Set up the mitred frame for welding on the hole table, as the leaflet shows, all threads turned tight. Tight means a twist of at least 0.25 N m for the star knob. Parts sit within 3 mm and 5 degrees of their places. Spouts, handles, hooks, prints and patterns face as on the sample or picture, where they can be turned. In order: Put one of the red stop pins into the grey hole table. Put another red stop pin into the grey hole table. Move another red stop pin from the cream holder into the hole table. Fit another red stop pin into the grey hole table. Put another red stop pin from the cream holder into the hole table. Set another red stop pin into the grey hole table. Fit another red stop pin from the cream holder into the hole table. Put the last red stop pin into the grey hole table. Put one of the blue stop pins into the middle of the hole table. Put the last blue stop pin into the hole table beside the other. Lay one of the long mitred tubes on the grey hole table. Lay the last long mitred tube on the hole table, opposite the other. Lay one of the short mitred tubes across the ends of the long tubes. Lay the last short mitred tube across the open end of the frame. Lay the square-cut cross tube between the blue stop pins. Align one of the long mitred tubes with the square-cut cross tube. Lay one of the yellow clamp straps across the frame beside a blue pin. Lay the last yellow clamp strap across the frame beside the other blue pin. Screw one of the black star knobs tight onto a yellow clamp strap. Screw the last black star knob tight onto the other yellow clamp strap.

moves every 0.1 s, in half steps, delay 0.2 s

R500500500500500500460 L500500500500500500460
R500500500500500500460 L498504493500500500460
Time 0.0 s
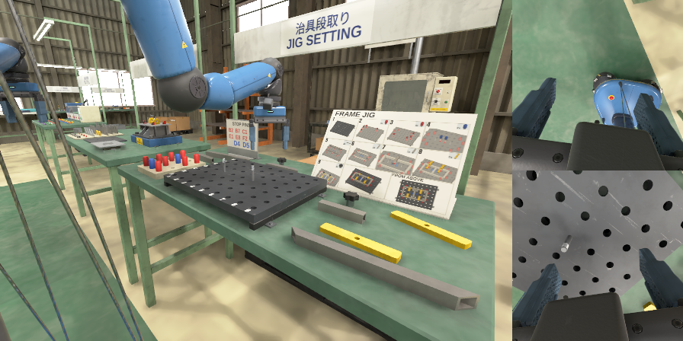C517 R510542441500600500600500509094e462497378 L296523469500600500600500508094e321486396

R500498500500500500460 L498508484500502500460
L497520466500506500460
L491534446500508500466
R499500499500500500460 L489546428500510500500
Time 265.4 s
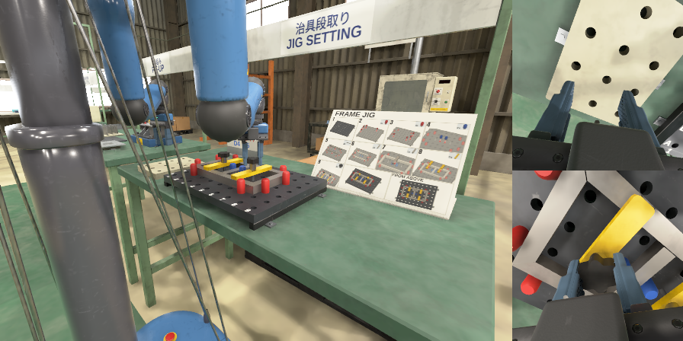C517 R497555441500600500400500493037e484510363 L398551513500600500588500452054e405510436

R500500500500500500514
hold
hold
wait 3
R500500500500488500500
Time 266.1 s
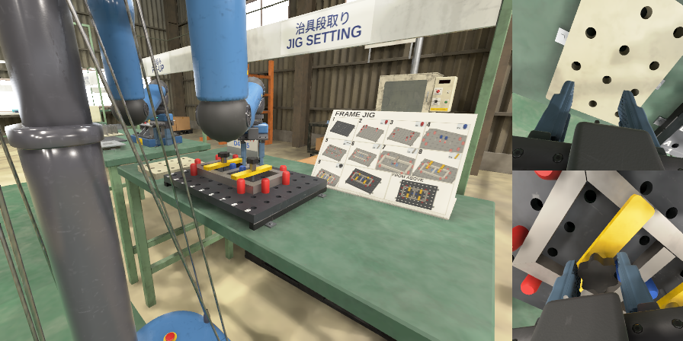C517 R497555441500600500400500493051e484510363 L398551513500600500588500452054e405510436

R499500501500458500500
R499500501501428499500
R500500500500410500500
R500500500500402500500
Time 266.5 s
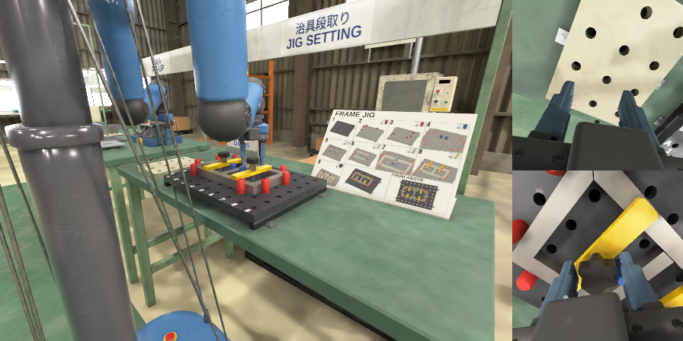C517 R497555441500600500402500479051e484510363 L398551513500600500588500452054e405510436

R500498500500398500500
R500498500500398500500
R500500500500398500500
R500500500499398499500
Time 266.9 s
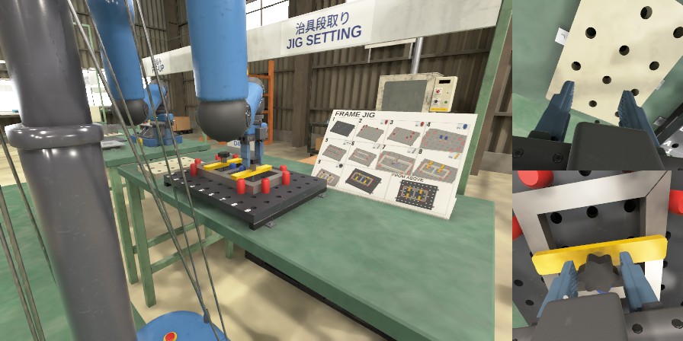C517 R496555441500600501441501420051e484510363 L398551513500600500588500452054e405510436

R500500500499398499500
R500500500500398500500
R500500500500398500500
R499498499500398500500
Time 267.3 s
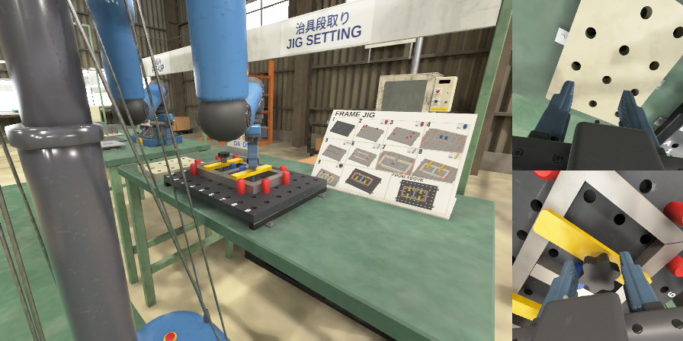C517 R496555441500600500514500401051e484510363 L398551513500600500588500452054e405510436

R499498499500398500500
R501500499500398500500
R501500499500398500500
R500500500499398499500
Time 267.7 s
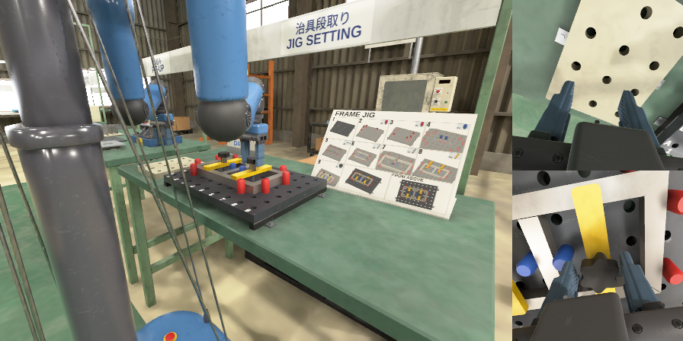C517 R496555441500600501579500439051e484510363 L398551513500600500588500452054e405510436

R500500500499398499500
R500500500500398500500
R500500500500398500500
R500500500500398500500
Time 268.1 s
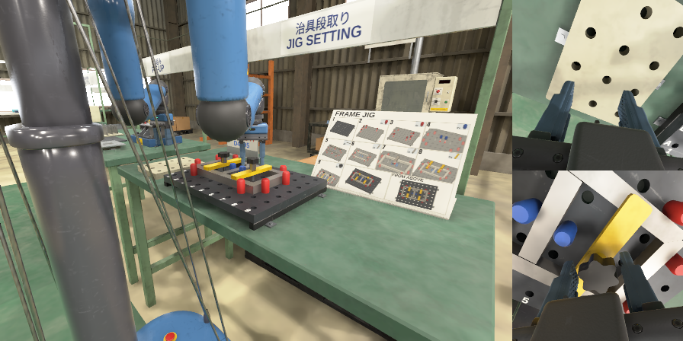C517 R496555441500600500599500512051e484510363 L398551513500600500588500452054e405510436

R500498500500398500500
R500498500500398500500
R500500500500398500500
R500500500499398499500
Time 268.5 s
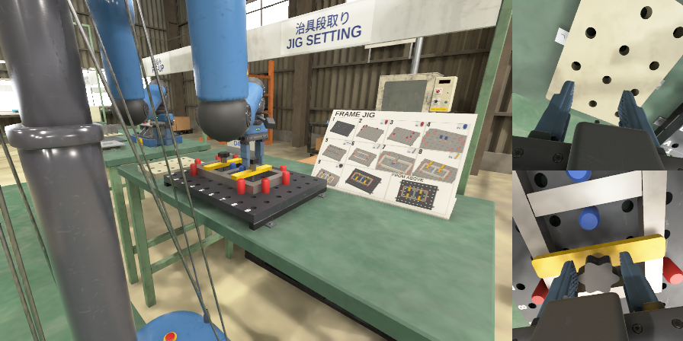C517 R496555441500600500563500578051e484510363 L398551513500600500588500452054e405510436

R500500500501398499500
R500500500500402500500
R500500500500412500500
R500498500500432500500
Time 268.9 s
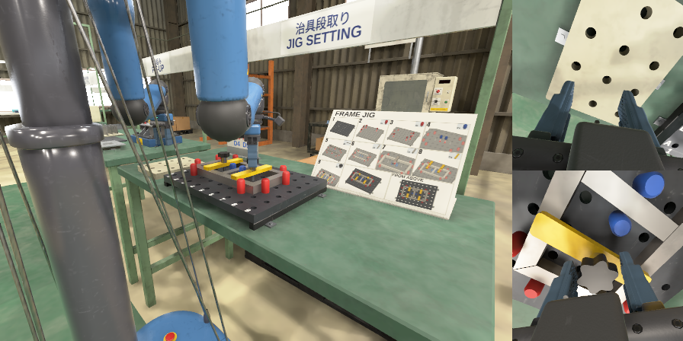C517 R496555441500600500490500600051e484510363 L398551513500600500588500452054e405510436

R500498500500464500500
R500500500
hold
hold
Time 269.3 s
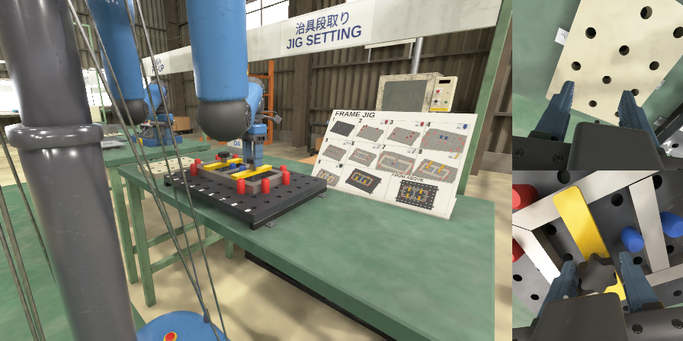C517 R497555441500600500444500583051e484510363 L398551513500600500588500452054e405510436

R500500500500500500460
R500500500500500500460
R500498500500500500460
R500498500500500500460
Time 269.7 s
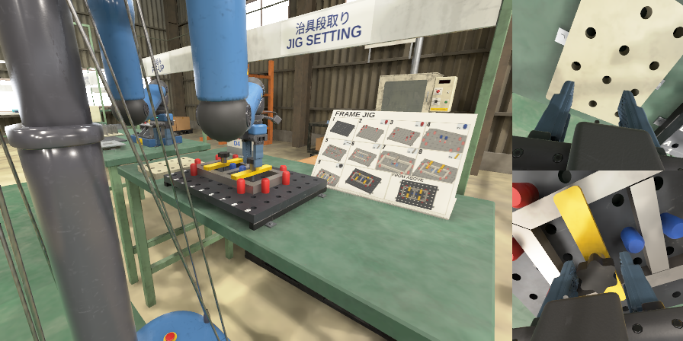C517 R497555441500600500444500583050e484510363 L398551513500600500588500452054e405510436

R499498501500500500490
R499498501500500500490
R500498500500512500490
R500498500500542500500
R499498501500572500500
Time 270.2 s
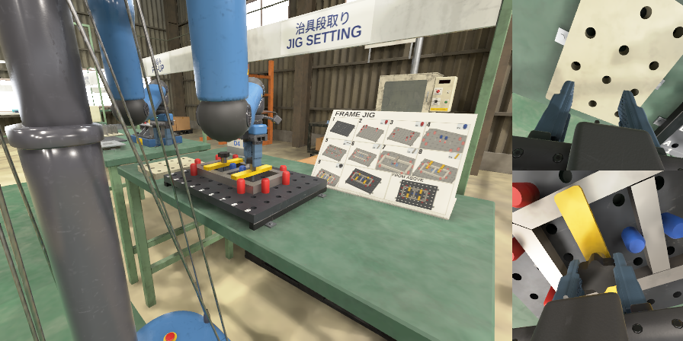C517 R497555441500600500444500583037e484510363 L398551513500600500588500452054e405510436

R499498501500590500500
R499498501501598499500
R499498501501602499500
R499498501501602499500
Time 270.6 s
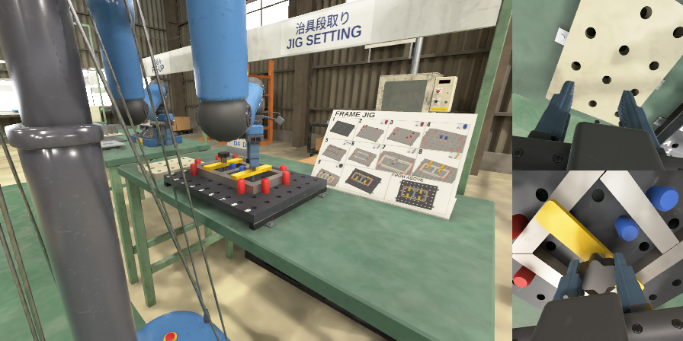C517 R497555441500600500488500599037e484510363 L398551513500600500588500452054e405510436

R499498501501602499500
R499498501501602499500
R499498501501602499500
R499498501501602499500
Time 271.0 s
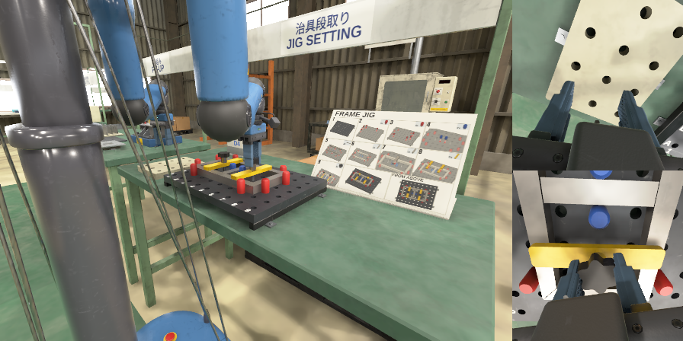C517 R497555441500600500561500580037e484510363 L398551513500600500588500452054e405510436

R499498501501602499500
R499498501501602499500
R499498501501602499500
R499498501501604499500
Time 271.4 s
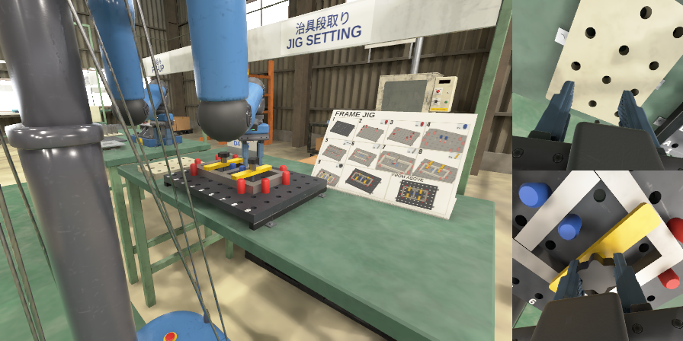C517 R497555441500600500599500514037e484510363 L398551513500600500588500452054e405510436

R499498501501602499500
R499498501501602499500
R499498501501602499500
R499498501501602499500
